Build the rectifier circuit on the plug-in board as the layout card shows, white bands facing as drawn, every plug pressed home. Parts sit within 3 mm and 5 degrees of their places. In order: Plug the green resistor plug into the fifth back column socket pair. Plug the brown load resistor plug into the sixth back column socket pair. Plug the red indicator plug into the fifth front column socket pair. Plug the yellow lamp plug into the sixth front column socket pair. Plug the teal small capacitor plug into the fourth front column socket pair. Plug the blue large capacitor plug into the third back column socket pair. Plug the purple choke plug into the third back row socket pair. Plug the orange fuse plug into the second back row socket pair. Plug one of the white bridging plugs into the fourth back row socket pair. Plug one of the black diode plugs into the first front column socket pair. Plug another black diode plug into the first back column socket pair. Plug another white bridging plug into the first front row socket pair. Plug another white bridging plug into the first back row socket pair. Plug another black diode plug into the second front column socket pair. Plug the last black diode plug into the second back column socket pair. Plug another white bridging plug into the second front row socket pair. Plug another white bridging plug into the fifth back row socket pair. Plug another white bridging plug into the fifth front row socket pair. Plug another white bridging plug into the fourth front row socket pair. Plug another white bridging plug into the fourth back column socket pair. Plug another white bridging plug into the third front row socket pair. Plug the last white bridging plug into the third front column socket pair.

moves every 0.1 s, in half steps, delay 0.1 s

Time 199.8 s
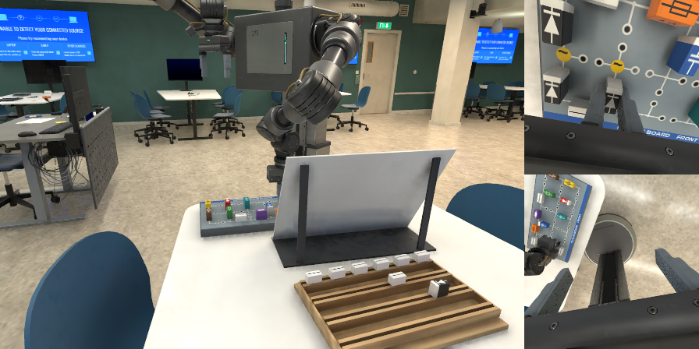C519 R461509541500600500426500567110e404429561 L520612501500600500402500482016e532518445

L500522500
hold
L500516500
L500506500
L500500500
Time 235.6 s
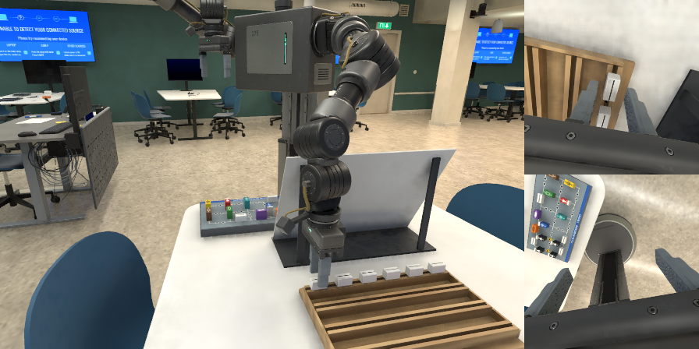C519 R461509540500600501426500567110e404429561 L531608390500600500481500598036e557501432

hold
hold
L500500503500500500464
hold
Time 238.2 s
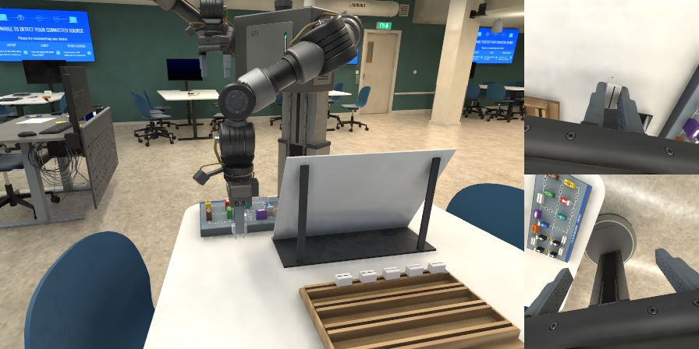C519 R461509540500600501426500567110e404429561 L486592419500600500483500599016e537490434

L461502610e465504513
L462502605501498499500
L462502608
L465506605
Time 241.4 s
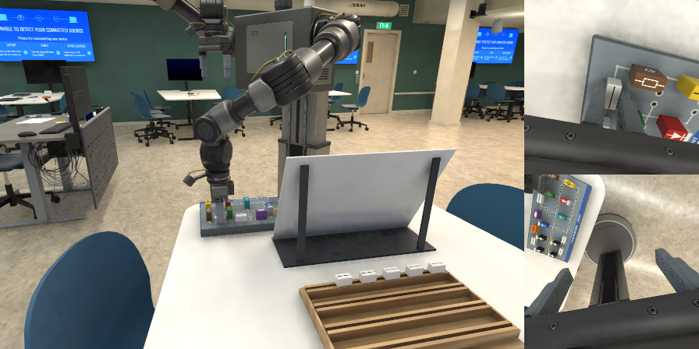C519 R461509541500600501426500567110e404429561 L469612467500600500481500598016e516508449

hold
hold
hold
L500494500500500500520
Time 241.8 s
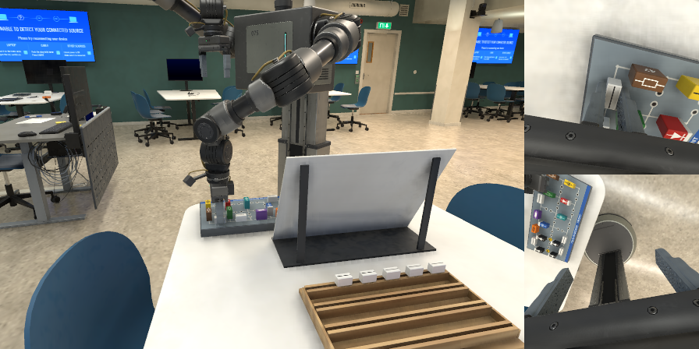C519 R461509540500600501426500567110e404429561 L469612467500600500481500598016e516508449

hold
hold
hold
hold
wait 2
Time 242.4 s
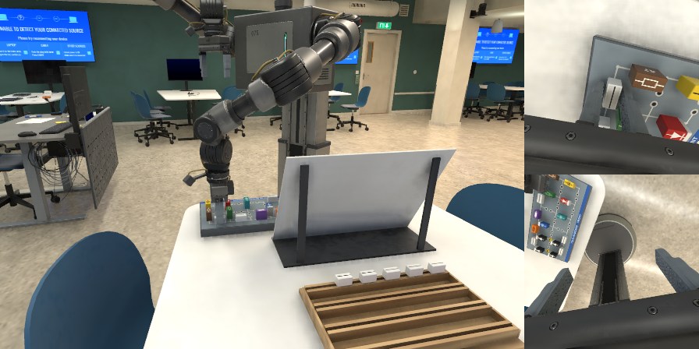C519 R461509541500600501426500567110e404429561 L469611467500600500481500598035e516507449

hold
L501498499
L503476497
L504452490
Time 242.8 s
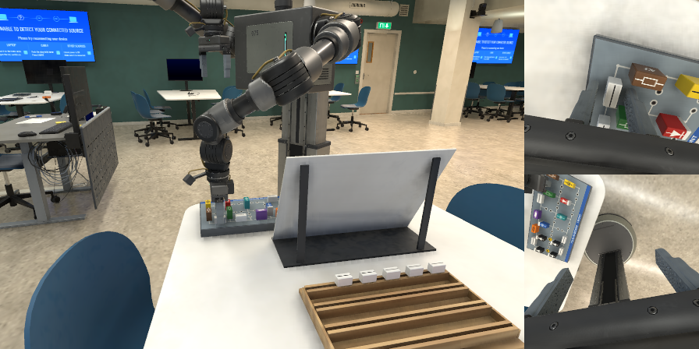C519 R461509540500600501426500567110e404429561 L470611467500600500481500598036e516507449

L512438462
L526442430
L535456403500498500500
L537470396e548462465
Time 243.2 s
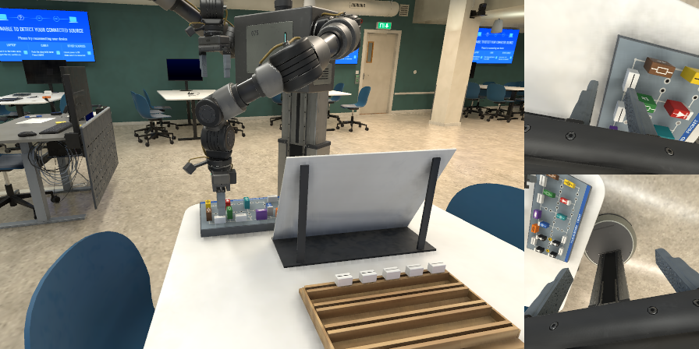C519 R461509541500600500426500567110e404429561 L473599458500600500481500598036e521500443

L535482395
L535486392500498500500
L538492395
L541494392
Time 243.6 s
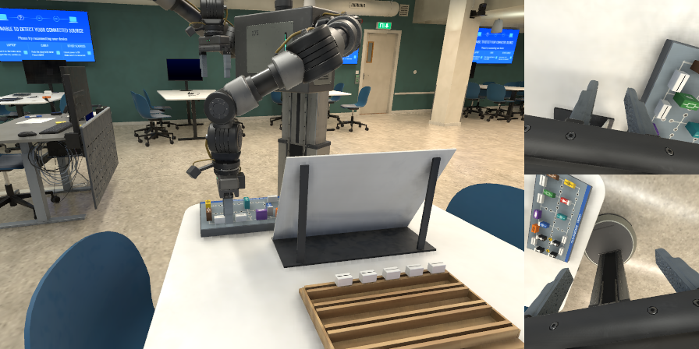C519 R461509541500600501426500567110e404429561 L480596437500600500480500598036e530494437

L541500395
L544502395500500500500
L548504399
L554504399
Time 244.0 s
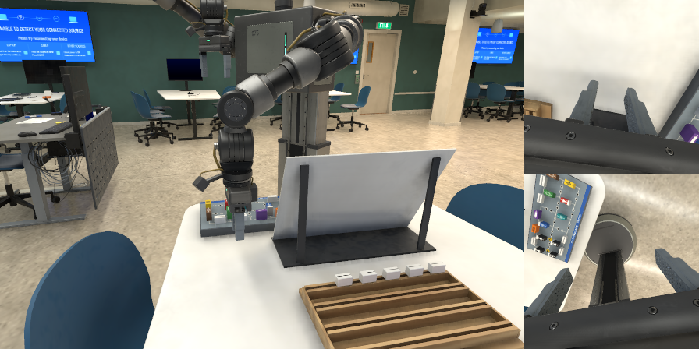C519 R461509540500600501426500567110e404429561 L488596416500600501480499598036e535493435

L559506404500502500500
L566506408
L579506418
L588504429497502500500
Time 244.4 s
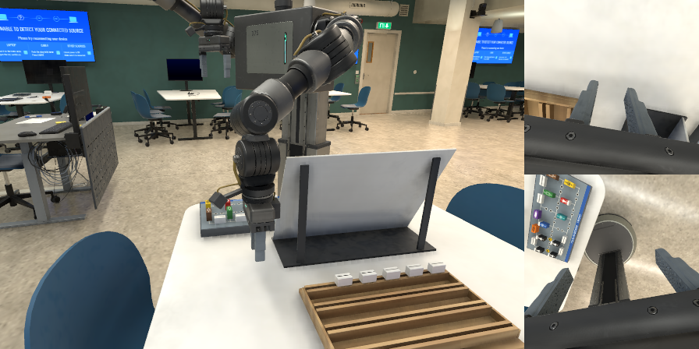C519 R461509541500600501426500567110e404429561 L500597397500600501481499598036e537495435

L600502449
L607500467
L612500488
L610500504
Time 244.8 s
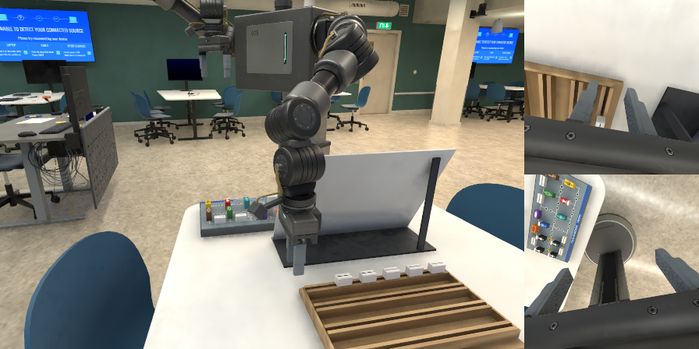C519 R461509540500600501426500567110e404429561 L520597387500600500482500598036e548495432

L605502518
L594506527
L571516527
L547522520
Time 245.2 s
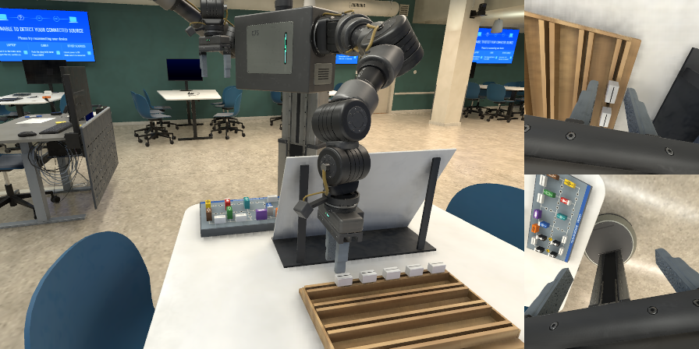C519 R461509540500600501426500567110e404429561 L541598391500600500482500598036e569491429

L521518512
L507508504
hold
hold
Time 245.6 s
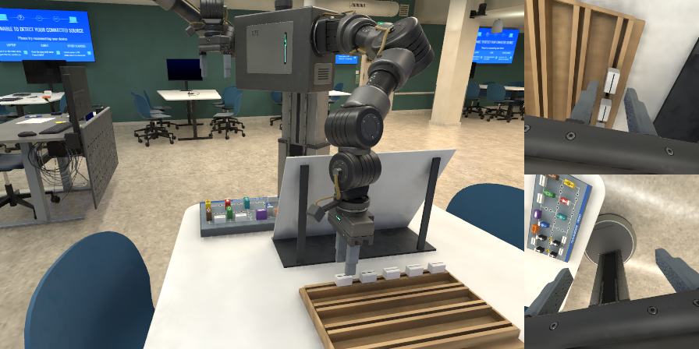C519 R461509540500600501426500567110e404429561 L545601393500600500482500598036e575492430

hold
hold
L499520501500498500500
L499538501
L499548501
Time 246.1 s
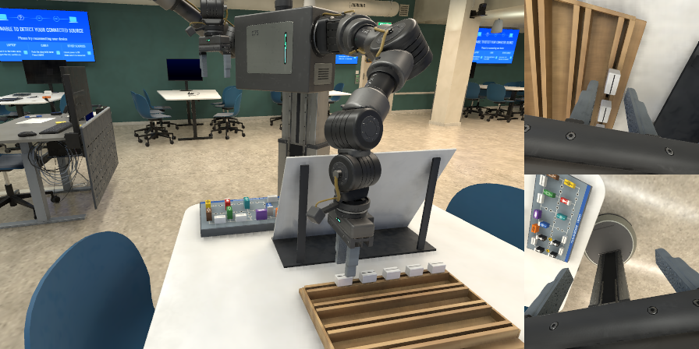C519 R461509541500600501426500567110e404429561 L545605393500600500481500598036e574495430

L500540500
L500524500
hold
hold
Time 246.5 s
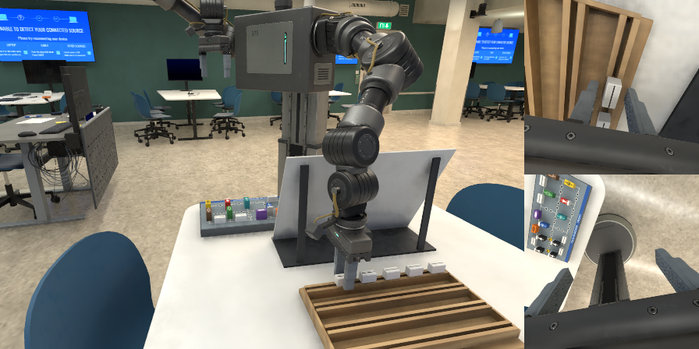C519 R461509540500600501426500567110e404429561 L545610393500600500481500598036e571499431

L499500501500500500464
hold
hold
hold
